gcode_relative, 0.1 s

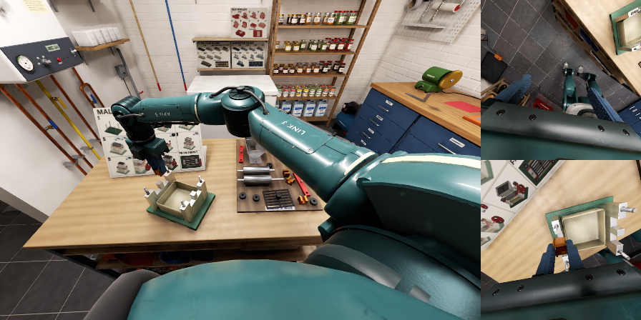R 574 -8 159, -1 0 -100, -79 -61 1, 23. L 298 272 368, 0 0 -100, 0 -100 0, 110. Base. Head -32 43. Camera 100 -43 555, 62 -39 -68, -53 -85 0

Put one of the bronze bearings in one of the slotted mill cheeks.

T1 G91 G1 X0.0 Y0.6 Z-4.6 A0.0 B0.0 C0.0 S0.0
